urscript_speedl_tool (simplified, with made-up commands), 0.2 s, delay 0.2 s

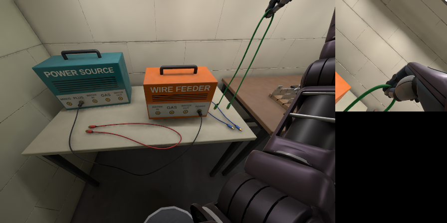R 362 18 532, -7 88 46, -15 -47 87, 0, tips 13 38 104, 20 39 105, 4 37 105, -9 36 47, -18 35 42. Base. Head -28 43. Camera 1360, 0 68 73, 100 0 0

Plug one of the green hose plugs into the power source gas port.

speedl(in_tool([0.000, 0.000, 0.000, 0.00, 0.00, 0.00]), a=5)
rq_move(255)
set_thumb([0.000, 0.000, 0.000])
set_index([0.000, 0.000, 0.000])
set_middle([0.000, 0.000, 0.000])
set_ring([0.000, 0.000, 0.000])
set_little([0.000, 0.000, 0.000])
set_base([0.000, 0.000, 0.00])
set_head([0.00, 0.00])
